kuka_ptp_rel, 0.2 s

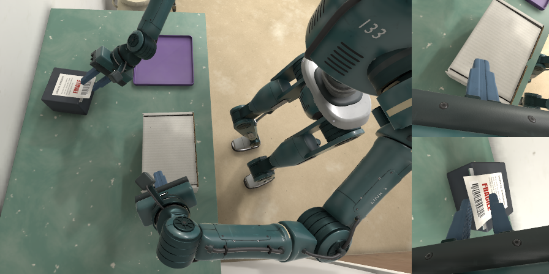R joints 89 25 -121 72 -153 37 20, 712 -172 96, 83 2 -55, 54 -23 81, 26. L joints 55 33 -34 72 89 -89 121, 572 175 169, 8 -69 -72, -99 -12 1, 0. Torso joints 416. Base. Camera 544 308 744, -17 -33 -93, -96 28 8

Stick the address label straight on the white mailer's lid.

R: PTP_REL {A1 -0.01, A2 -0.02, A3 -0.01, A4 -0.05, A5 0.02, A6 -0.03, A7 -0.01}
R: GRIP(0.1)
L: PTP_REL {A1 0.02, A2 -0.02, A3 -0.01, A4 -0.05, A5 -0.01, A6 0.00, A7 -0.02}
